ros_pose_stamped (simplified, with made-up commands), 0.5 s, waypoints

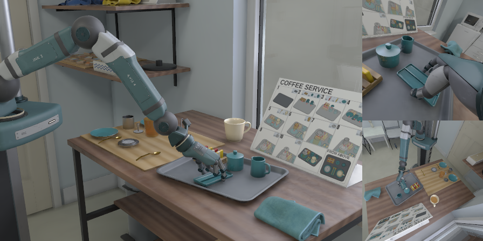R 699 202 19, 9 39 -92, 97 -23 -1, 38, tips 16 11 124, 15 83 125, 6 45 63. Base. Camera 1082 -980 586, -37 88 -29, 93 38 -2
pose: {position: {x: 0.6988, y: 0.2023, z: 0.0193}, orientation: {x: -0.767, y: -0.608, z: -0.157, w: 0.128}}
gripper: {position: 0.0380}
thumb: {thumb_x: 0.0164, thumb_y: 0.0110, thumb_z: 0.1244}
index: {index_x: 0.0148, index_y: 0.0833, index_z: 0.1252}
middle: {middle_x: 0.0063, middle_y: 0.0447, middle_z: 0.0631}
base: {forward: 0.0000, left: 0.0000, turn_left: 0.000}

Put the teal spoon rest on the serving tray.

pose: {position: {x: 0.6983, y: 0.2003, z: 0.0202}, orientation: {x: -0.723, y: -0.679, z: -0.089, w: 0.091}}
gripper: {position: 0.0227}
thumb: {thumb_x: 0.0163, thumb_y: 0.0230, thumb_z: 0.1234}
index: {index_x: 0.0165, index_y: 0.0711, index_z: 0.1244}
middle: {middle_x: 0.0063, middle_y: 0.0448, middle_z: 0.0631}
base: {forward: 0.0001, left: 0.0000, turn_left: 0.000}
